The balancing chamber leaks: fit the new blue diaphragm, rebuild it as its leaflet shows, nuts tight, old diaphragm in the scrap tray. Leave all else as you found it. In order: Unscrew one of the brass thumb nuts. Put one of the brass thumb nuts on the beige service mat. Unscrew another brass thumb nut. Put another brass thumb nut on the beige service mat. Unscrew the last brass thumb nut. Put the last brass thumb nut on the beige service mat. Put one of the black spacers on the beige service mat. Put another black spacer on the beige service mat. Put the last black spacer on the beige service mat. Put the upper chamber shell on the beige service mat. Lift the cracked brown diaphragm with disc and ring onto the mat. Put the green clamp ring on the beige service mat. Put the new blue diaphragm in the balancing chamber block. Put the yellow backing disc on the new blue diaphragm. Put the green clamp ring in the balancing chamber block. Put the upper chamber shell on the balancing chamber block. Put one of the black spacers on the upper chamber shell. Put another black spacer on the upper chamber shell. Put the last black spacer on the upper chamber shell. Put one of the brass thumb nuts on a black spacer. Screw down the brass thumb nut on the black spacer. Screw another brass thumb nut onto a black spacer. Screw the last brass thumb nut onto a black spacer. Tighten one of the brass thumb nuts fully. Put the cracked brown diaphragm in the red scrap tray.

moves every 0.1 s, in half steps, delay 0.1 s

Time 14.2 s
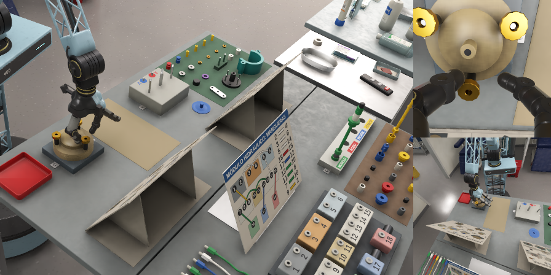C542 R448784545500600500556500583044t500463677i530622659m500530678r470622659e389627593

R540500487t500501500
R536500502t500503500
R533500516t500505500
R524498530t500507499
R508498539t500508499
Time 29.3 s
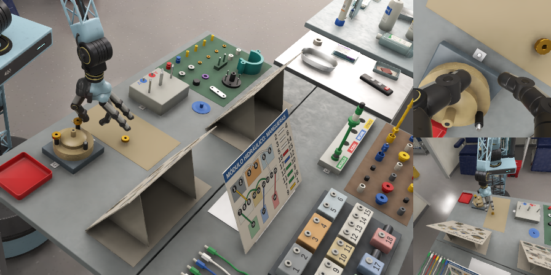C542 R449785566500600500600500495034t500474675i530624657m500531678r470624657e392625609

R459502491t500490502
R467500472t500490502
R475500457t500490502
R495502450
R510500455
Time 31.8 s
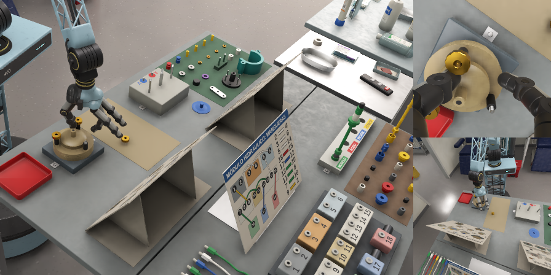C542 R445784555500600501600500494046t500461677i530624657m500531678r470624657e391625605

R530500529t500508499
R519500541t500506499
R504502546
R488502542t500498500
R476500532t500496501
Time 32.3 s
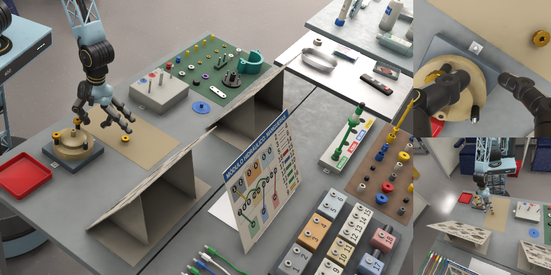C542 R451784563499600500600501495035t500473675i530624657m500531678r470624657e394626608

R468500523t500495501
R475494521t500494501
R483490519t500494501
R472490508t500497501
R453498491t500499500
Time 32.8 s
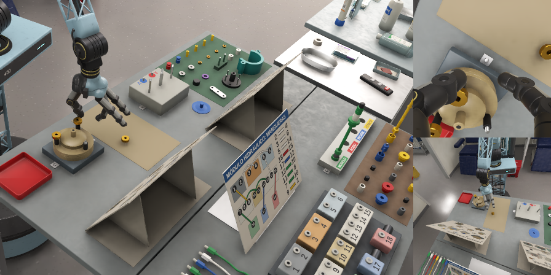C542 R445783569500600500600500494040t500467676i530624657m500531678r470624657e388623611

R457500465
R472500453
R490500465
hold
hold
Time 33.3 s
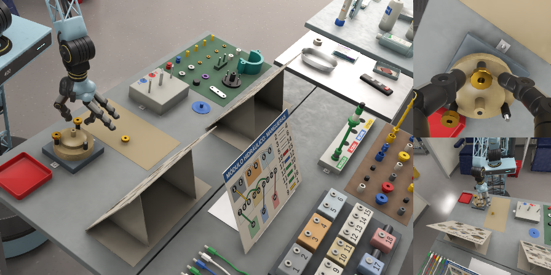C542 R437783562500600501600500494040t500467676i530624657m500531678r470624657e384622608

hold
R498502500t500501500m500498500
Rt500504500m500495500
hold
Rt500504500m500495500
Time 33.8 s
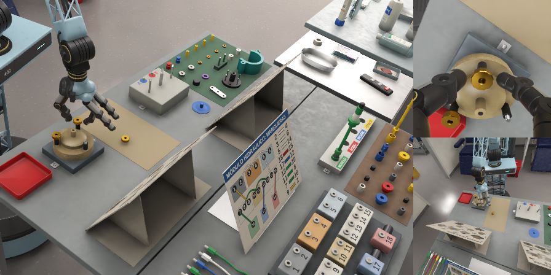C542 R437783562500600500600500494036t500469676i530624657m500528678r470624657e384622608

Rt500504500m500495500
Rt500504500m500495500
Rt500504500m500499500
Rt500504500m500501500
Rt500503499m500493498
Rt500509497i500494505m500481494r500494505
R500498500t500515494i500493506m500471488r500493506
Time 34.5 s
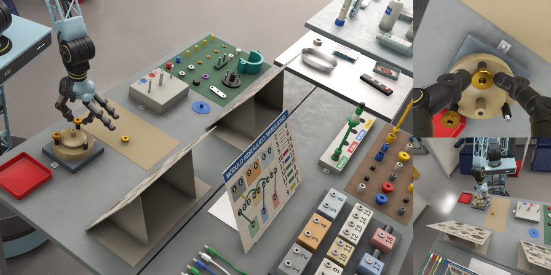C542 R437783562500600500600500494027t500474676i530624657m500525678r470624657e384622608

R500480500t500517493i500492506m500471487r500492506
R501462504t500518493i500492506m500471487r500492506
R511474525500492500500i500492506r500492506
R524504549500484500500i500492505r500492505
R537538572500476500500i500492505r500492505
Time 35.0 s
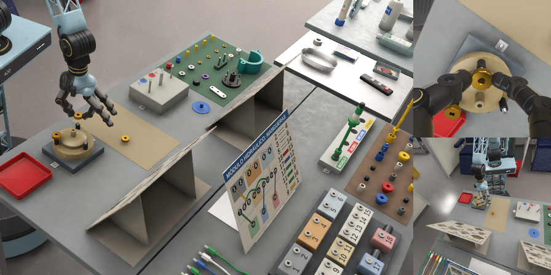C542 R438778564500600500600500496023t500475675i530613666m500522678r470613666e380620610

R540560585500472500500i500492505r500492505e560518516
R537574578500474500500i500492505r500492505
R531580560500480500500i500492505r500492505
R517570533500488498500i500492504r500492504
R505556513
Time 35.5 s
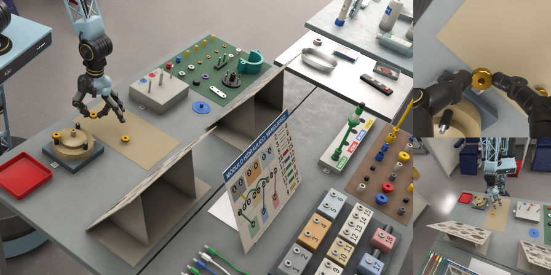C542 R447794583499600500598501518023t500475675i530601673m500522678r470601673e396626613

R500544502
R498538498i500497501r500497501
R500522500
R500506500
R500500500500500500500
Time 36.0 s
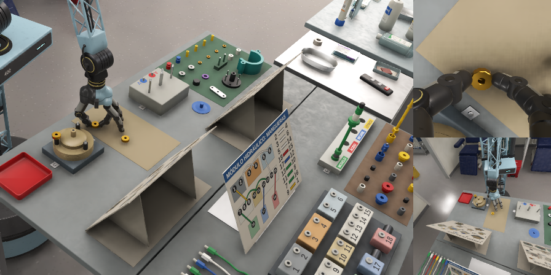C542 R448806585500600500598500520023t500475675i530595676m500522678r470595676e405631609

hold
Rt500514496m500478492
Rt500505499m500492498
R500498500t500499500m500500501
Rm500501500
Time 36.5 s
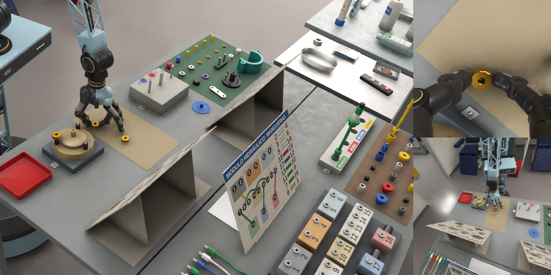C542 R448806585500600500598500520024t500475675i530594676m500522678r470594676e406631609

Rt500499499
Rm500500499
R500496500t500497499m500502499
R498472500t500494500i500510495m500507499r500510495
R498444498t500493501i500519489m500507500r500519489
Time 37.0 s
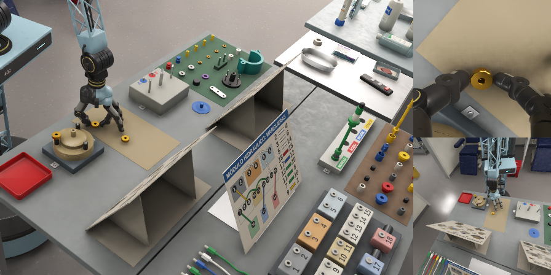C542 R448805585499600500598500520029t500472675i530594676m500524678r470594676e405631609

R492412488500510500500t500496501i500520489m500505501r500520489
R485396474500524500500i500519487r500519487
R469404446500546500500i500512491r500512491
R457424420502568500500i500509493r500509493
R448448404502582502500
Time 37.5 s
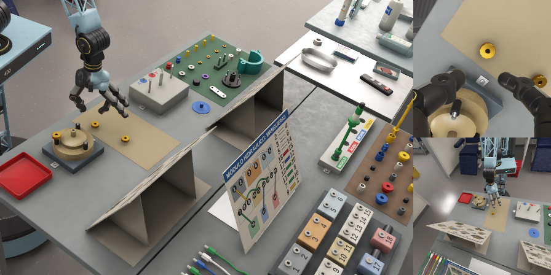C542 R444783579501600500600499502041t500467676i530619662m500531678r470619662e385621614

R445466401502586502500
R445478401500586502500i500501499r500501499
R445484401500584502500
R448490404500580502500
R454502416500572502500e528510486
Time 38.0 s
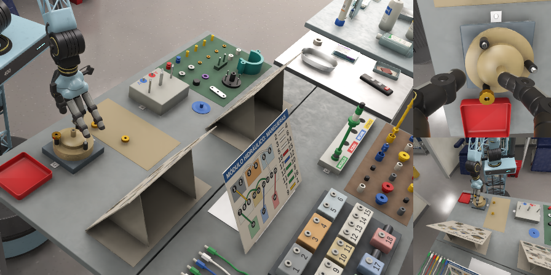C542 R430774553501600501573500431041t500467676i530624657m500531678r470624657e377619611

R473528449498544502500
R492552482498516502500
R500558498
R499552496
R491530475
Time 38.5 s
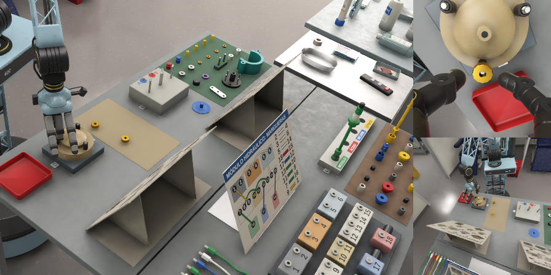C542 R424782541500600501544501410041t500467676i530625657m500531678r470625657e387623605

R489510457
R493498449
R500498455
R516498465t500505499
R529498474t500506499
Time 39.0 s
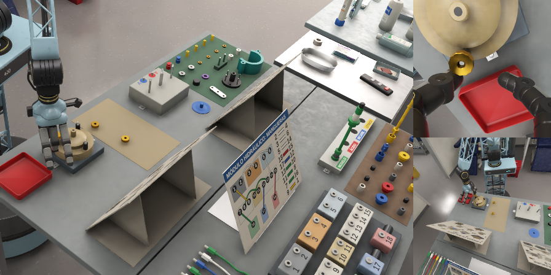C542 R422786532500600501545501411045t500463676i530625657m500531678r470625657e392627598

R540500487t500506499
R547500502t500505499
R544500522
R533500534t500497501
R517502541t500494502
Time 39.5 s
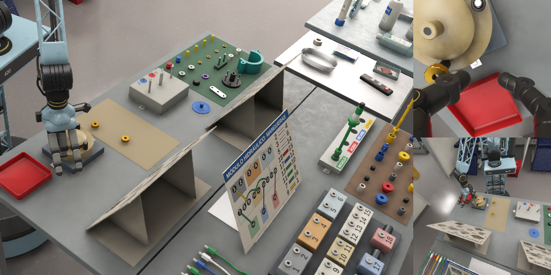C542 R431785529500600501545501411034t500474674i530625657m500531678r470625657e397629597

R503502542t500492502
R485502540t500490503
R468502534t500487503
R455502516t500487503
R449502499t500488502
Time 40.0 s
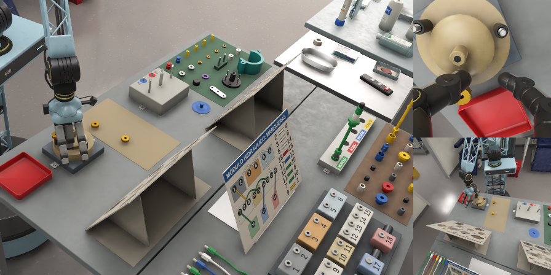C542 R432785538500600500545500410036t500472675i530625657m500531678r470625657e395627602

R457500480
R470498471t500499500
R485498466t500502500
R498500463t500504499
R514500466t500506499
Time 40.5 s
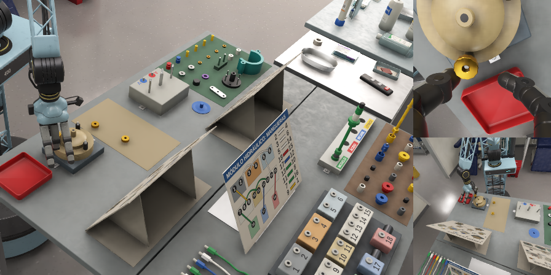C542 R422785534500600501545500411048t500460677i530625657m500531678r470625657e391626599

R529500474t500507499
R540498489t500509499
R549498503t500509498
R548500523t500505499
R537502537e517502526
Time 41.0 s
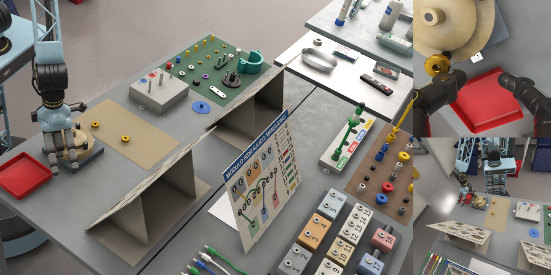C542 R428785527500600501546501411037t500471675i530625657m500531678r470625657e396629596

R517502541t500496501
R500502543t500494502
R483502539t500492502
R468502532t500489503
R457502517t500487503
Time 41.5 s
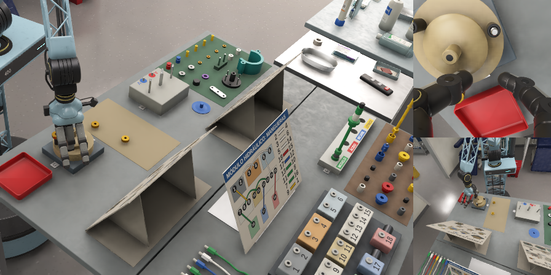C542 R433785536500600500545500411032t500476674i530625657m500531678r470625657e396627602

R449502501t500487503
R452500479t500494501
R466500470
R483500465t500502499
R498500463t500504499
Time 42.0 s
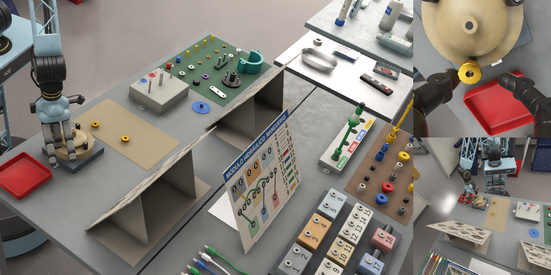C542 R423785536500600501545500410047t500460677i530625657m500531678r470625657e391625601

R514500466t500505499
R529498474t500506499
R540498489t500507499
R548500505t500508499
R548500525t500504499
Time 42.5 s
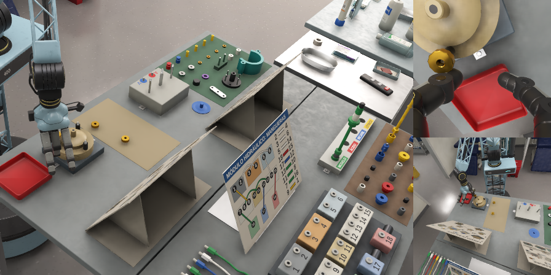C542 R425785527500600501546500411042t500466676i530625657m500531678r470625657e395628597

R537502537
R517502541t500495501
R501502541t500493502
R483502539t500491502
R468502534t500489503
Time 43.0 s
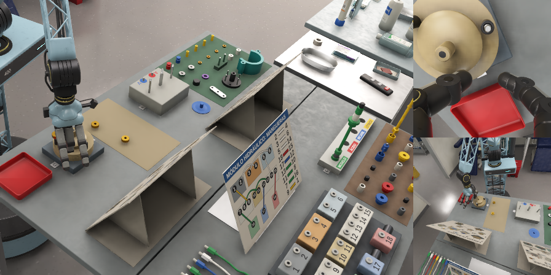C542 R434785534500600500545500411033t500475674i530625657m500531678r470625657e397628601

R457502519t500488503
R449500501t500488503
R453500479
R465500472
R484500482t500502499
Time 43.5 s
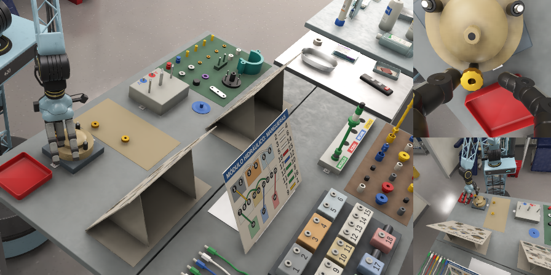C542 R424785537500600500544500410047t500460677i530625657m500531678r470625657e391625602

Rt500504499
Rt500506499
Rt500506499
R500500498t500506499
R504500484t500506499
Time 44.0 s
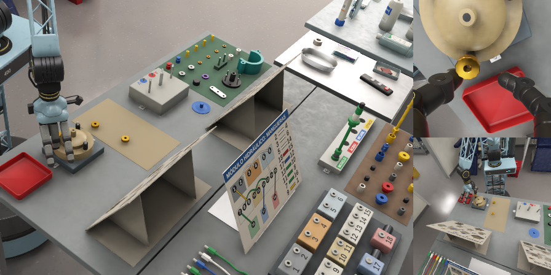C542 R422785535500600501545500411045t500463677i530625657m500531678r470625657e390625600

R507500469t500506499
R519500463t500507499
R531500470t500509498
R544500487
R548500505t500505498
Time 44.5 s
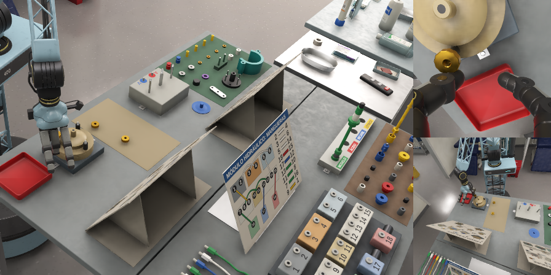C542 R424785528500600501546501411041t500467676i530625657m500531678r470625657e394627597

R541500520
R532500530t500497501
R516502537t500495502e502496525
R501502539t500493502e494492525
R483500537t500492502
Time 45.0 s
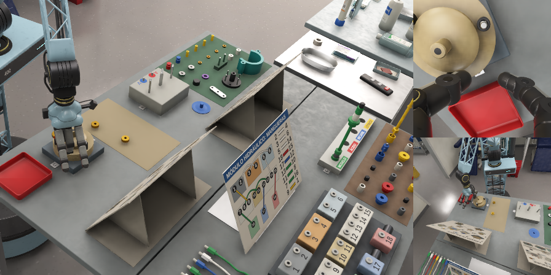C542 R434785533500600500545500411033t500475674i530625657m500531678r470625657e397628600

R471500530t500490502
R460500515t500490502
R451500497
R456500478t500496501
R468502470
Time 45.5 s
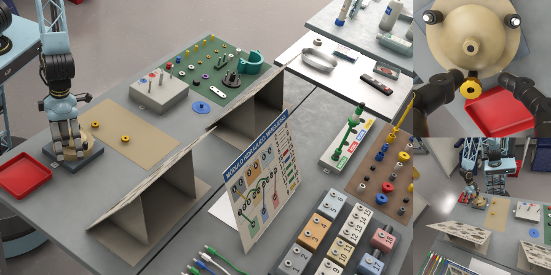C542 R427785539500600500545500410045t500463676i530625657m500531678r470625657e392625603

R484500463t500503500
R497498460t500505500
R513500462t500507499
R529500470t500509499
R543498483t500511498
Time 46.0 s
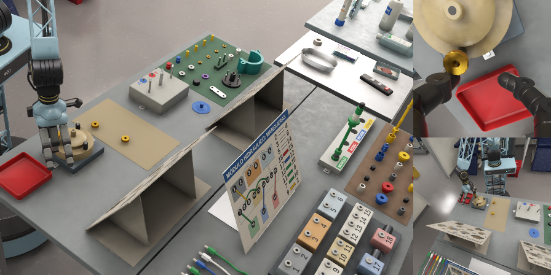C542 R423785530500600501545501411049t500459677i530625657m500531678r470625657e393627598

R551500501t500511498
R546500523
R535502535
R516502538t500497501
R499502539t500495501
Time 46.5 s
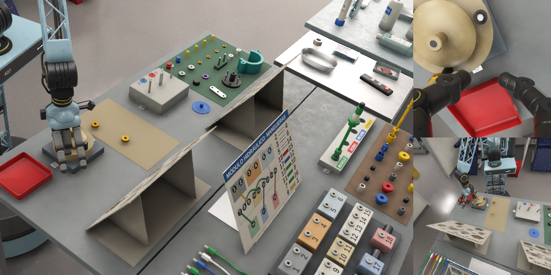C542 R433784531500600501545501411034t500474675i530625657m500531678r470625657e397629599

R484500533t500494501
R471500526t500493501
R462500514t500494501
R453500498t500495501
R459500480
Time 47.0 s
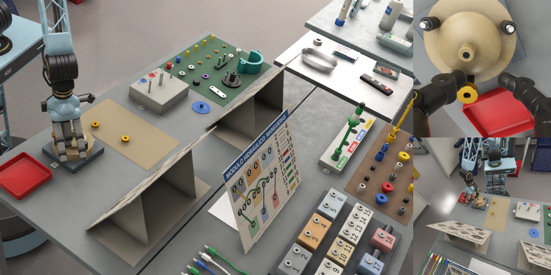C542 R429784539500600500545500410042t500466676i530625657m500531678r470625657e393626603

R468502468t500502500
R484502462t500504500
R497500458t500506499
R516500465t500507499
R531500472t500508499
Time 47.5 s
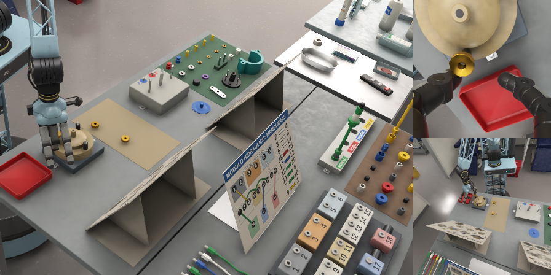C542 R422784532500600501545501411046t500462677i530625657m500531678r470625657e391626599

R542500487t500507499e529514500
R541500499
R531496497t500500499
R520490492t500497500
R527492514t500496501
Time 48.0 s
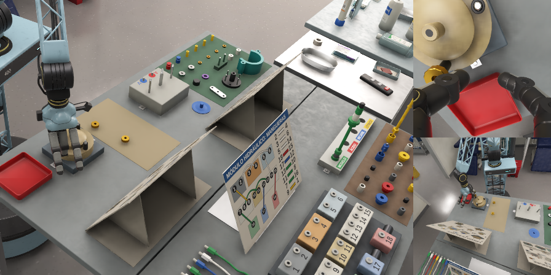C542 R431784528500600501545501411036t500471675i530625657m500531678r470625657e397629598

R538496548
R515498571
R475500572
R441500544
R432500511
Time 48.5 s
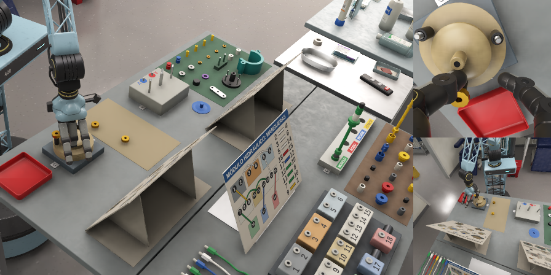C542 R434783540500600500545500411040t500468676i530625657m500531678r470625657e394626605

R454500496
R482500498
hold
hold
Rt500502500m500497500
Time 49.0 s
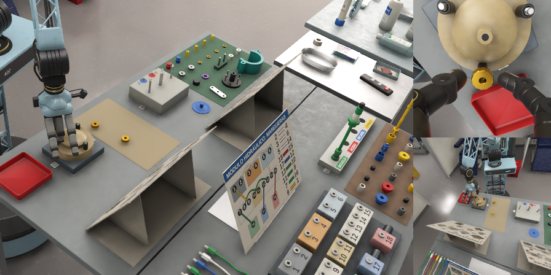C542 R424783542500600500545500411040t500468676i530625657m500531678r470625657e388624605

R500502500t500505500m500494500
hold
Rt500505500m500494500
Rt500505500m500494500
Rt500505500m500494500
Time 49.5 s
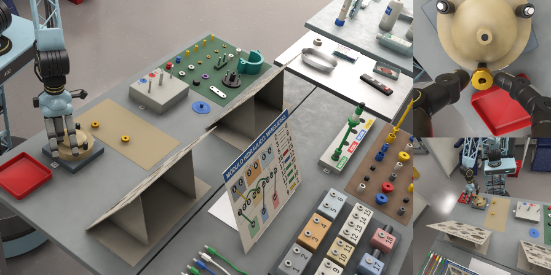C542 R424783541500600500545500411030t500472676i530625657m500525678r470625657e388624605

Rt500501500m500498499
Rt500507497i500497503m500488495r500497503
Rt500514494i500493506m500477490r500493506
Rt500519492i500493506m500470487r500493506
R500494502i500492506r500492506
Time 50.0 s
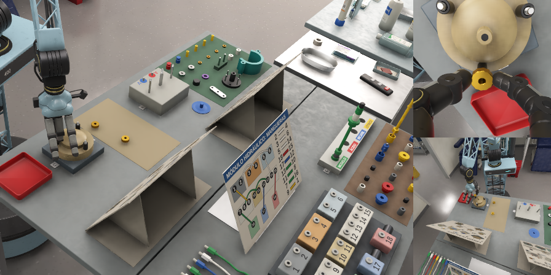C542 R424783541500600500545500411024t500475675i530621660m500522678r470621660e388624605

R502474500i500492506r500492506
R512454503500494500500i500492506r500492506
R548454513500470500500i500492505r500492505
R589466524500444500500i500492505r500492505
R618482531500428502500i500492505r500492505
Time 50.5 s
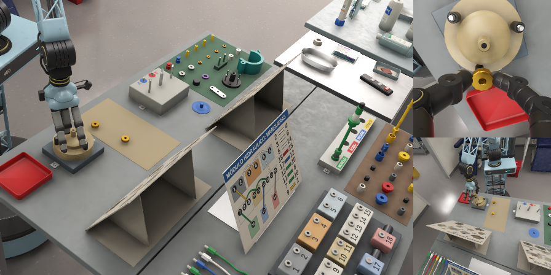C542 R431775543500600500558500418023t500476675i530609669m500522678r470609669e384622608

R623494534500422500500i500492505r500492505
R625500535500422500500e557524501
R625504535500422500500e560526497
R623518534500424498500e566532490
R614538530500428498500
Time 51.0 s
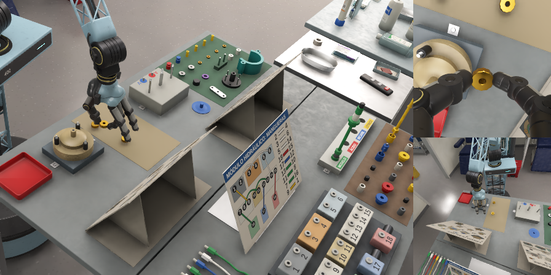C542 R464774553499600500597501477023t500476675i530600674m500522678r470600674e397627608

R595568524500440498500
R574594519500456498500
R542606512500474498500
R518602504501488496500
R502578500
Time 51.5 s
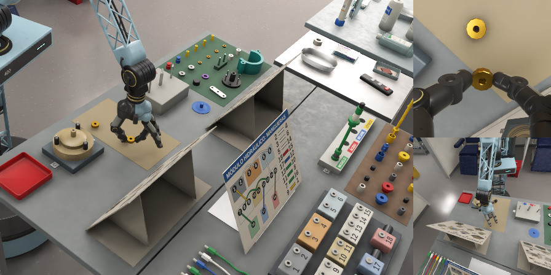C542 R484796558498600500598502520023t500476675i530600675m500522678r470600675e418640602

R497552497
R497526497498502498500
hold
hold
hold
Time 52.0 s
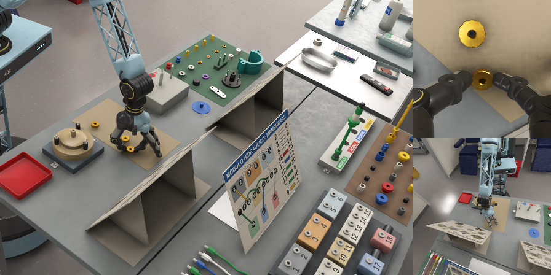C542 R484806558500600500598500520023t500476675i530600675m500522678r470600675e424646598

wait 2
R500498500t500509497m500485495
Rt500499500m500499500
R500498500m500501500
hold
Rt500499500
R500496500m500500499
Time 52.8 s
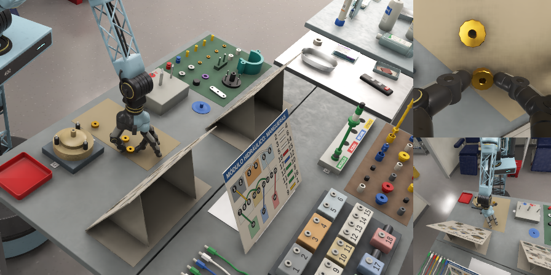C542 R484805558500600500598500520027t500474675i530600675m500525678r470600675e423646598

R500474500t500495500i500502499m500504500r500502499
R498446500t500492500i500513492m500507500r500513492
R488414497500508500500t500494500i500518488m500506500r500518488
R471398493500518500500i500517488m500503500r500518488
R440408484500536500500t500499500i500512491r500512491
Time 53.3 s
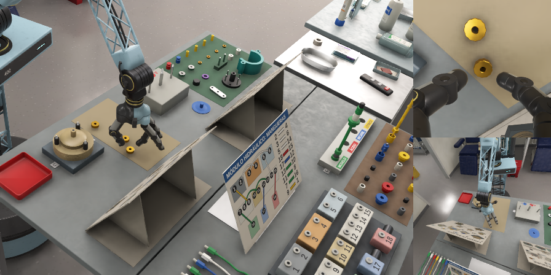C542 R483795558500600500598500518039t500468675i530610669m500530678r470610669e417640601

R410430473502556500500i500508493r500508493
R390456469502568502500i500505495e435460524
R382472467502574502500r500504496
R380484468502576502500i500505496r500505496
R377488466500576502500i500505496
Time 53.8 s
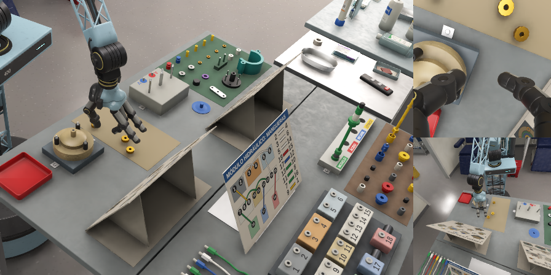C542 R460778551501600500595500468040t500467675i530619662m500531678r470620661e398628607

R377492466500576502500
R382496469502574502500i500503497r500501499
R402508471502562502500
R429524478500544502500
R461542489500524502500
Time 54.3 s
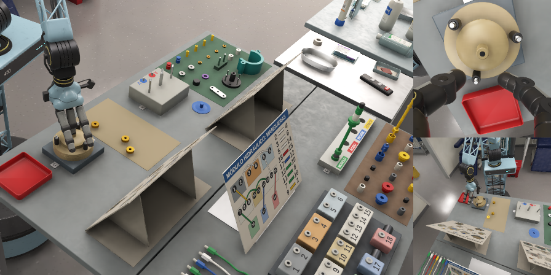C542 R429776543501600501554500416040t500467675i530624658m500531678r470625657e384622608

R487554495
R498558500
R500550500
R500528500
hold
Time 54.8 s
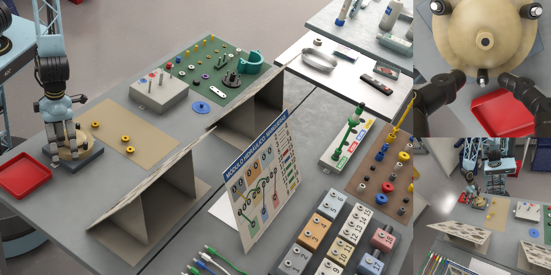C542 R424789541500600501545501411040t500467675i530624657m500531678r470625657e393626602

hold
hold
R498500498t500501500m500498500
R497502497t500504500m500495500
hold
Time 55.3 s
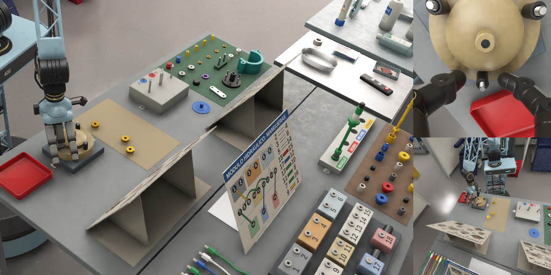C542 R424790541500600501545500411040t500467675i530624657m500531678r470625657e394627601

Rt500504500m500495500
Rt500504500m500495500
Rt500504500m500495500
Rt500504500m500495500
Rt500504500m500495500
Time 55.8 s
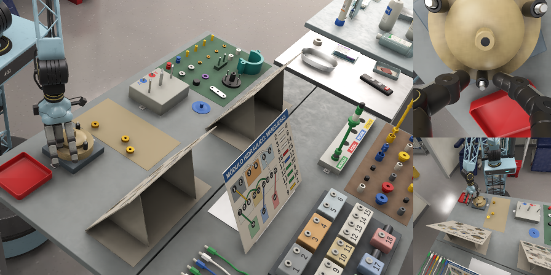C542 R424791541500600501545500411027t500473675i530624657m500523678r470625657e394627601

Rt500504501m500495500
Rt500504501m500495500
Rt500504500m500495500
Rt500505500m500495500
Rt500505500m500500499
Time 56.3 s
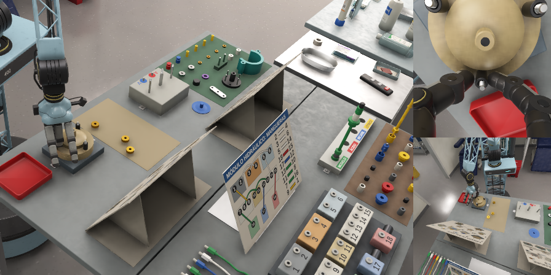C542 R424791541500600501545500411015t500478676i530624657m500517678r470625657e394627601

R500500500t500502500m500501499
Rt500505498i500498502m500489496r500497502
Rt500511495i500493506m500478491r500494505
R500496500t500516493m500471487r500493506
R500476500t500516493i500492506m500474488r500492506
